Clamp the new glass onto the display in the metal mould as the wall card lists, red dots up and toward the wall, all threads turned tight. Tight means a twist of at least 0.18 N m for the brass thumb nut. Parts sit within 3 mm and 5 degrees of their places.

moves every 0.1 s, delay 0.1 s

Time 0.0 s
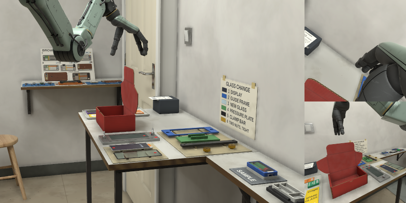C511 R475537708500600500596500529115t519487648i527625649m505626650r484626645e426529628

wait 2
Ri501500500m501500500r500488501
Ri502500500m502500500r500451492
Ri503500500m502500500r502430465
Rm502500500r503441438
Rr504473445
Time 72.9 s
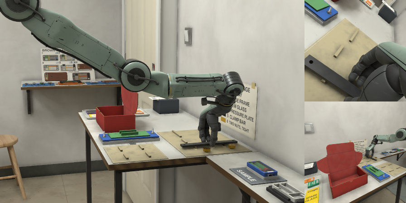C511 R557615623500600500471500596033t519530648i531582650m508582649r487549580e488548577

Rt500501500i500498500m500499500
Rt500504500i500495500m500495500
Rt500508500i500492500m500492500
R500500500t500510500i500490500m500490500
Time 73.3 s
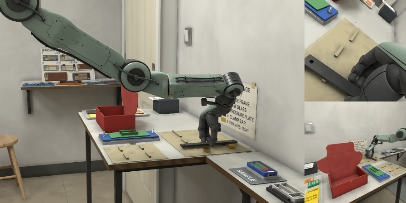C511 R557615623500600500471500596025t519534648i531577650m508578650r487549580e487548577

Rt500510500i500495500m500495500
Rt501503499i500498499m500499499
Rt502513496i499494497m499496497r500500497
Rt502521492i498489496m499490495r500500496
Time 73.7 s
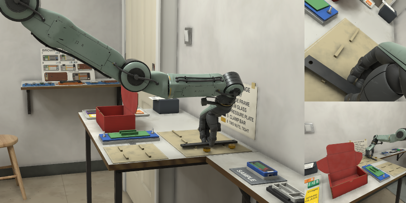C511 R557615623500600500471500596020t519536649i531575650m508575650r487549579e488548577

Rt502523492i498488496m499489495
Rt502524492i498486496m500488495r500500497
Rr500500497
R500499500t503523492r500500497
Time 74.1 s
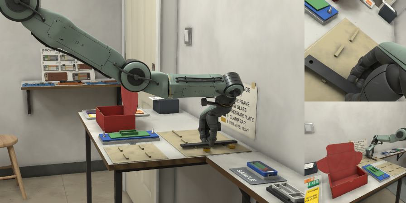C511 R557615623500600500471500596018t519537648i531574650m509575649r487549575e488548577

R500497500r500500497
R500494500r500501497
R500491500
R500489500r500501497
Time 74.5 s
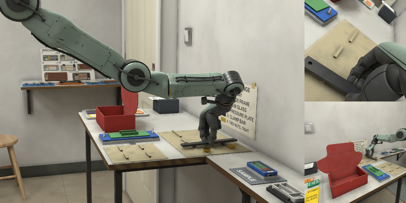C511 R557613623500600500471500596018t519537648i531574650m509575649r487549571e487548577

R500488500
R500492500
Rr500501498
hold
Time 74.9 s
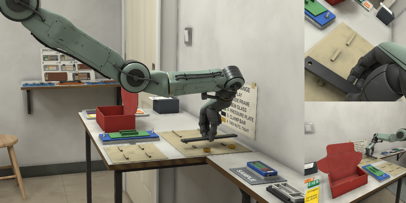C511 R557610623500600500471500596018t519537648i531574650m509575649r487551568e487548577

hold
R500490500
R498481500
R488481504
R476485507
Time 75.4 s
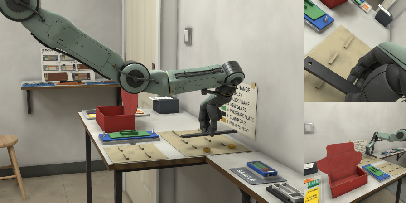C511 R555603624500600500471500596018t519537648i531574650m509575649r487551567e485551577

R469488509
R465491511
R462495512
R458496512
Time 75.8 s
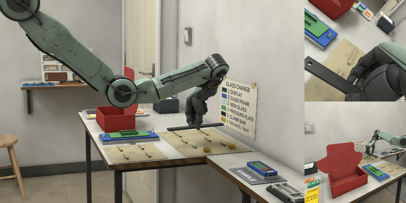C511 R540599628501600500471500596018t519537648i531574650m509575649r487551567e473564579

R455497514
R454498514
R453499514
R454500514
